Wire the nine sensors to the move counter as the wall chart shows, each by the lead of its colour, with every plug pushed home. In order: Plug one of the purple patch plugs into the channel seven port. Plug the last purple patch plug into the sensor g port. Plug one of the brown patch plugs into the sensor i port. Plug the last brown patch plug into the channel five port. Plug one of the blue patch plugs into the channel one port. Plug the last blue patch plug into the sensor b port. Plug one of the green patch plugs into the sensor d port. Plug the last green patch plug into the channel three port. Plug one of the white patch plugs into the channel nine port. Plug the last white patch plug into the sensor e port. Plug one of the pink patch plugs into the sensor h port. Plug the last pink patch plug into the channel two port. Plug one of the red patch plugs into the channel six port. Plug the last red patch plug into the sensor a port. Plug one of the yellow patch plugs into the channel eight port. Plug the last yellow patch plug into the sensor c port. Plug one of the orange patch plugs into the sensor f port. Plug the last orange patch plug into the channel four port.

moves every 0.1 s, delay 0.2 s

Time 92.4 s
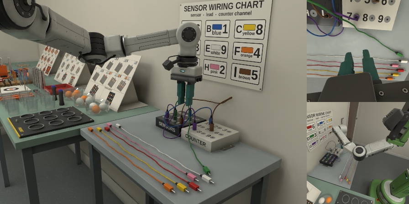C516 R526569461494599488587500450021e448521480

R511515452478474507500
R510517455476476505500
R509520458475477503500
R508522462473478500500
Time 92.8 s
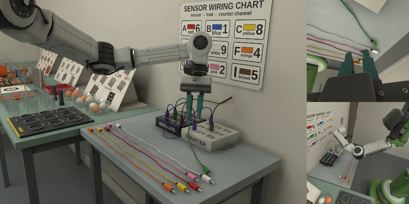C516 R530574443493591459598500483021e452535472

R507523466472479498500
R506524472474483497500
R505525478479487496500
R503524486487492497500
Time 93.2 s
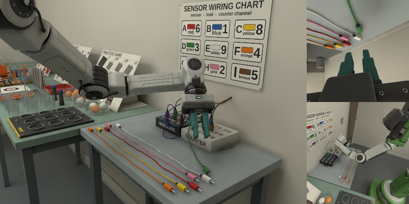C516 R533584428510568427599500514021e444554460

R501520492494496499500
R501513496
R500506499
R500501500
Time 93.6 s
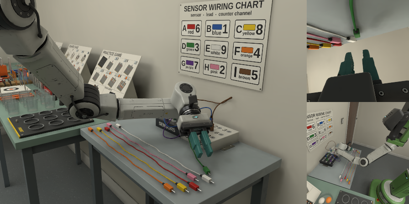C516 R534593422520554418597501524021e442561453

R500500500
hold
R500501500500500500497
R503505500500501500500
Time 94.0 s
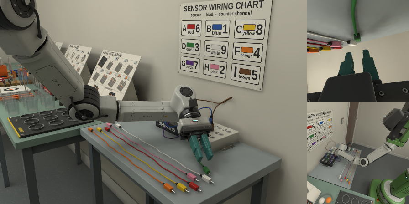C516 R534594422520554418597501524021e442561453

R505510500500502500507
R504514500
R501514500
R500511500
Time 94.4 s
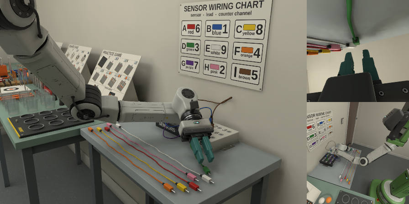C516 R536597422518554418597501522018e444560452

R500507500
hold
R500501500
R500500500501500500482
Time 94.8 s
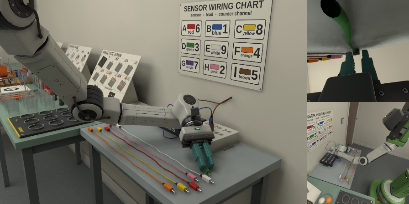C516 R536601422518554418597501522018e445561451

hold
hold
hold
hold
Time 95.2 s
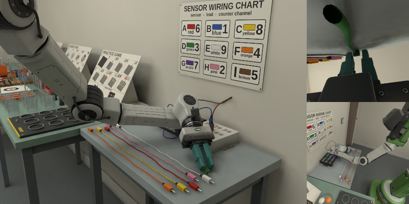C516 R536602422518555418597500522018e445561451

hold
hold
hold
R500491500501500500500
R501480502504500501500
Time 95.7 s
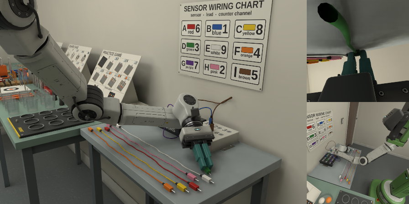C516 R536602422518555418597500522011e445561451

R504464508513502502500
R507453515521503504500e513467531
R512447525527503506500e524451538
R516449533530503506500e533441535
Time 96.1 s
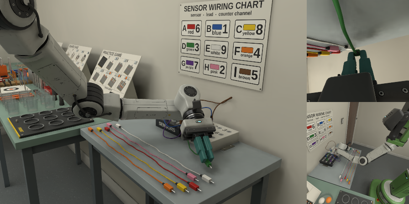C516 R537588426515569429598500520011e447554459

R521453541531503506500e538435527
R524458548532503506500e540432518
R526465553533503505500e539433510
R527472554534504504500
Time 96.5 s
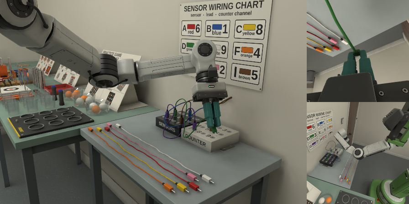C516 R546568443505594466599500516011e462527471

R524480548531503504500
R520488539526502503500
R513495529517502502500
R508499519
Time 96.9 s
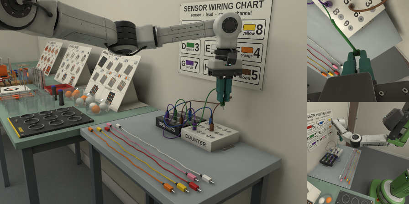C516 R556559463499600509599500512011e475507469

R503501510
R501501503
R500501500
hold
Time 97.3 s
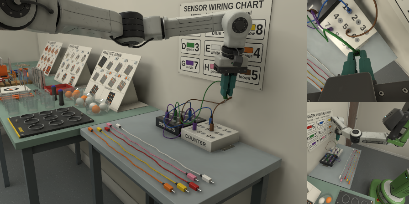C516 R558558468498599516599500511011e477504468

hold
hold
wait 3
R504499504504500500500
R509499508508500501500
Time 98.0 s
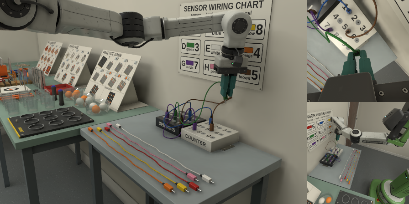C516 R558559468498599515599500511011e477505468

R512501510512500502500
R512504510515500502500
R511509508517500501500
R508515504517500501500
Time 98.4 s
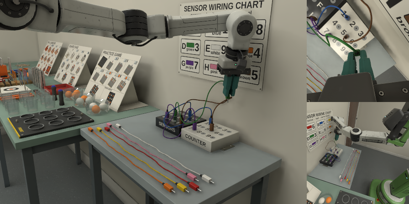C516 R562559471496596528599501511011e483502463

R505522501517500502500e512504484
R503527500515500502500
R502533500509500501500
R501536500
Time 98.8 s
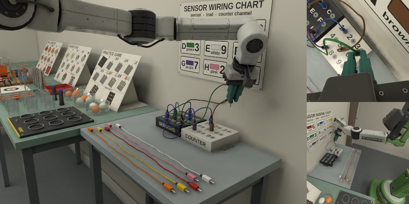C516 R565567473494586551599500511011e489504456

R500529500
R500520500
R499516500
R500515500
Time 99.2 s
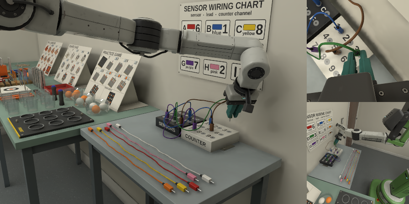C516 R566581473493583555599500511011e490511452

R500512499
R500509499
R500506500
R500503500
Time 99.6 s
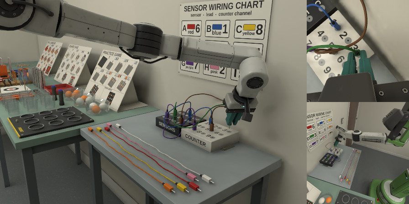C516 R566587473494583555599500511011e490514450

R500503500
R499505500
R499508500
R500509500
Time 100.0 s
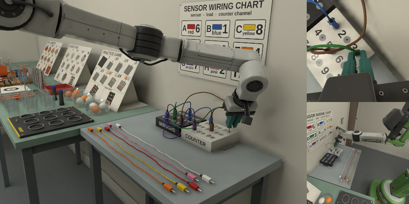C516 R566589473494583555599500511011e491515449

R500511500
R500511500
R500510500
hold
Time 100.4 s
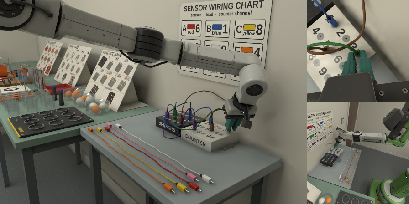C516 R566591473493583555599500511011e491516447

R499502500
R499499500
R499498500e499496503
hold
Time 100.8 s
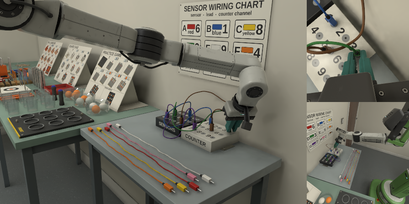C516 R566591473494583555599500511011e491516448

R500498500
hold
hold
R500498500500500500514
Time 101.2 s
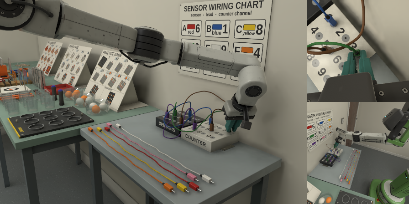C516 R566591473494584554599500511011e491515448

R500498500500500500510
hold
hold
hold
hold
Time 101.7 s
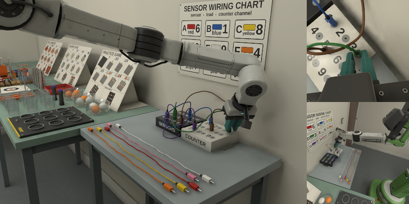C516 R566591473494584554599500511021e491515448

R499496498
R499488495
R498476489498500500500
R496465480495499499500
R492463473487496498500
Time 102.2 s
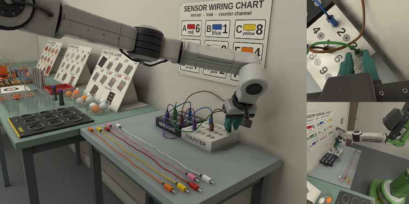C516 R565586470494584554599500511021e490513451

R487471468477494497500e483493524
R484480465471492495500e477503526
R480487461469491494500
R477494458468491493500
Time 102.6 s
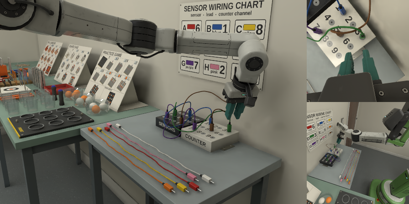C516 R561574460495594533599500517021e483510461

R475499456468491492500
R474504455469490491500
R472509454469490490500e452554504
R471513454469489489500e446560495
